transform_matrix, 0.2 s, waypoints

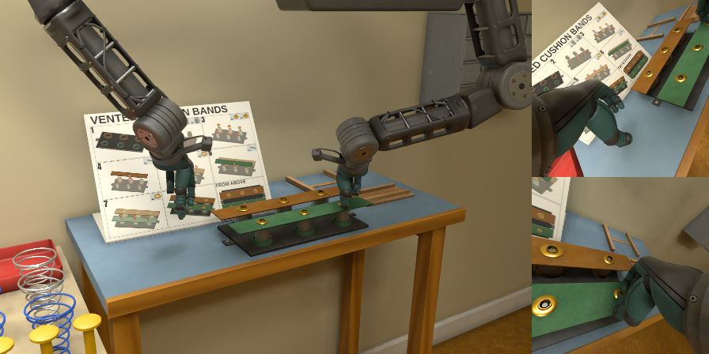R 135 -54 52, 4 -1 -100, 89 -46 4, 2, tips 17 35 104, 19 60 106, 6 43 74, -10 40 66. L 111 331 110, -1 -1 -100, -94 34 0, 51, tips 15 -14 125, 24 -80 125, 7 -80 125, -10 -40 66. Base. Camera -888 511 500, 89 -32 -31, -34 -94 0
right matrix: 0.460 0.887 0.042 0.135 0.888 -0.459 -0.015 -0.054 0.006 0.044 -0.999 0.052; gripper: 0.002; thumb: 0.017 0.035 0.104; index: 0.019 0.060 0.106; middle: 0.006 0.043 0.074; ring: -0.010 0.040 0.066
left matrix: -0.339 -0.941 -0.006 0.111 -0.941 0.339 -0.011 0.331 0.012 0.002 -1.000 0.110; gripper: 0.051; thumb: 0.015 -0.014 0.125; index: 0.024 -0.080 0.125; middle: 0.007 -0.080 0.125; ring: -0.010 -0.040 0.066
base: 0.000 0.000 0.000

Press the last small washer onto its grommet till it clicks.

right matrix: 0.459 0.888 0.038 0.133 0.888 -0.459 -0.018 -0.054 0.002 0.042 -0.999 0.042; gripper: 0.004; thumb: 0.018 0.033 0.107; index: 0.018 0.062 0.109; middle: 0.006 0.043 0.075; ring: -0.010 0.040 0.067
left matrix: -0.339 -0.941 -0.006 0.112 -0.941 0.339 -0.011 0.332 0.012 0.002 -1.000 0.110; thumb: 0.015 -0.013 0.125; ring: -0.010 -0.040 0.065
